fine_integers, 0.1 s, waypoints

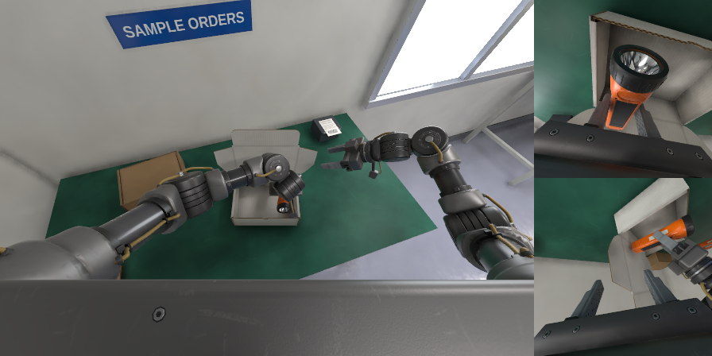R 579 -219 257, 32 71 -63, -90 43 3, 71. L 512 -64 133, 42 0 -91, 0 100 0, 40. Base. Head 0 57. Camera 120 1 840, 54 0 -84, 0 -100 0
57897,-21934,25715,-12285,19782,6248,7085,51161,-6368,13292,1,27099,-43,4040,0,0,0,3,10006

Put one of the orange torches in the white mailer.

57901,-21987,25636,-12279,19778,6257,7085,51030,-6427,9126,6,27099,-24,2962,43,1,2,13,10007
